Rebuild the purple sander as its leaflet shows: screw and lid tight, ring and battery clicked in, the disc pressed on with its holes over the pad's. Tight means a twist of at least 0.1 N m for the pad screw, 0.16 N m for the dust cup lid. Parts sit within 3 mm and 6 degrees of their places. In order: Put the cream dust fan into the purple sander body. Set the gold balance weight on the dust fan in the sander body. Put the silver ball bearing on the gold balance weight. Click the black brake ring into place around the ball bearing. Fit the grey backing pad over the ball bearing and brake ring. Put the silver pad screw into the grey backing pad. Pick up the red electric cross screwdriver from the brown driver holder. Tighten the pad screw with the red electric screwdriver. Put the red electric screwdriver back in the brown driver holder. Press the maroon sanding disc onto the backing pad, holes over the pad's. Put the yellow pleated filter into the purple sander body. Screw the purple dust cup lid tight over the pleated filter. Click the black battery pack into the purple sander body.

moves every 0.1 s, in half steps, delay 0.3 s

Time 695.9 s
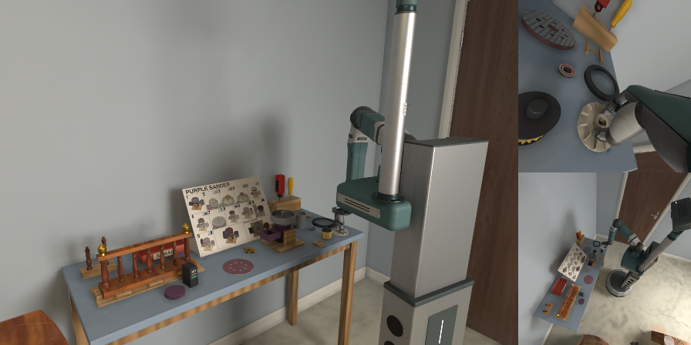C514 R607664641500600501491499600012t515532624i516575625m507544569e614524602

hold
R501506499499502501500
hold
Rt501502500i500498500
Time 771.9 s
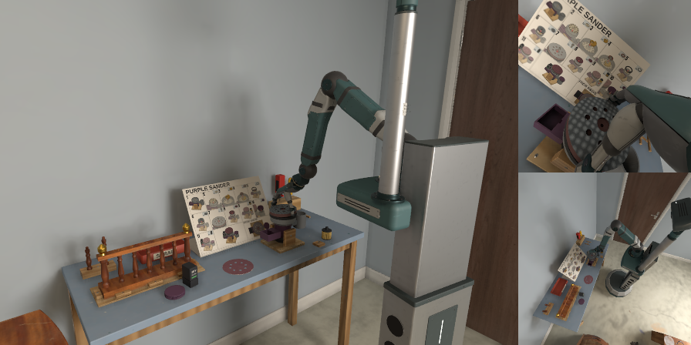C514 R533627608491600497441498580096t516479619i522612621m504611623e576492569

hold
R500502500505488493500
R499502499511476488500
R499502499513472485500
R499502499513472485500
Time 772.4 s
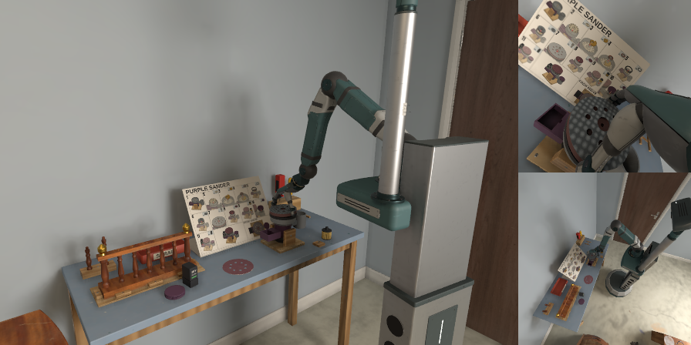C514 R533627608491600497441498580096t516480618i522612621m504611623e576492569

R497502497516470485500
R499502496516470485500
R500502497518470487500
R500502497518472487500
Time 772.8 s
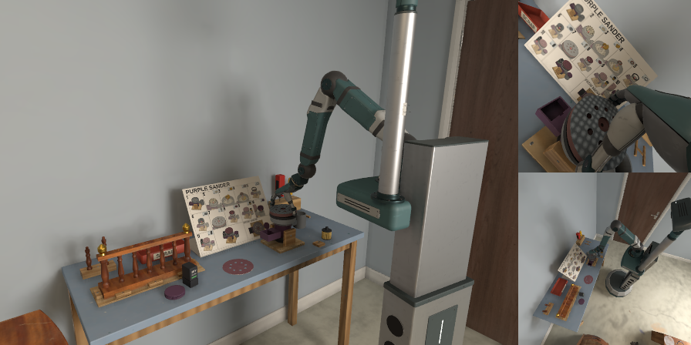C514 R533627607501600505427498568096t516480618i522612621m504612623e575491568

R500502497519472488500
R500502497520472490500
R502504496520474490500
R502504496519476491500
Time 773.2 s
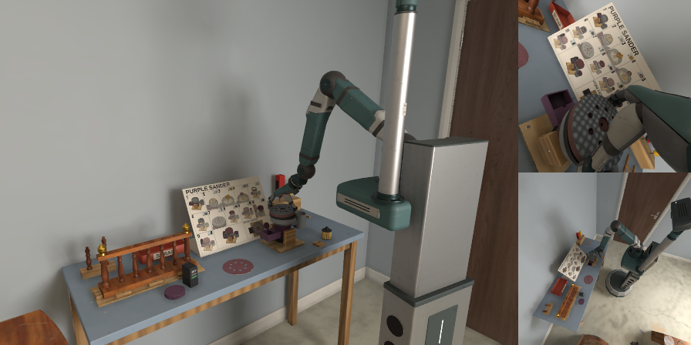C514 R533627607508598518414498551096t516480618i521612621m505612623e574491568

R501502499513484494500
hold
hold
R501500501
